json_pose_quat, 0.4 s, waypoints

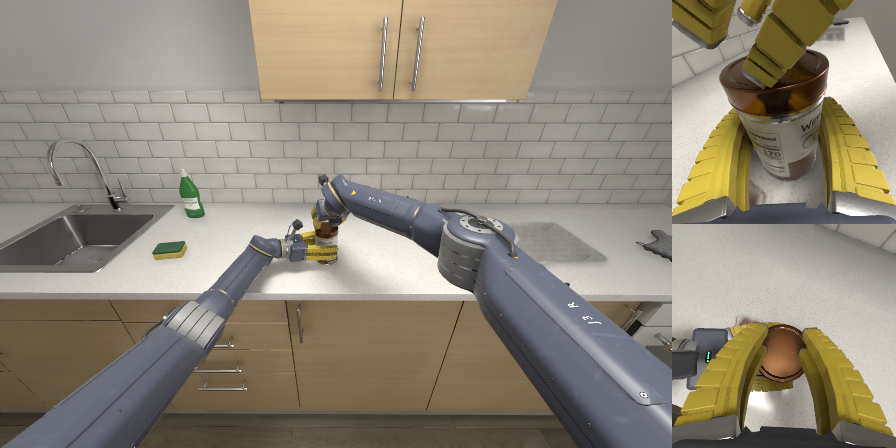R 878 131 148, 64 27 -72, 39 -92 0, 40. L 875 116 58, 49 -85 -18, -86 -50 0, 74. Camera 109 10 599, 85 9 -51, 11 -99 0
{"right": {"position": [0.878, 0.131, 0.148], "rotation": [0.076, -0.908, -0.185, -0.369], "gripper": 0.040}, "left": {"position": [0.875, 0.116, 0.058], "rotation": [0.319, 0.665, -0.383, 0.556], "gripper": 0.074}}

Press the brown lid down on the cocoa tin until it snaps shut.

{"right": {"position": [0.878, 0.131, 0.126], "rotation": [0.075, -0.909, -0.185, -0.366]}, "left": {"position": [0.874, 0.115, 0.058], "rotation": [0.318, 0.665, -0.383, 0.556], "gripper": 0.064}}
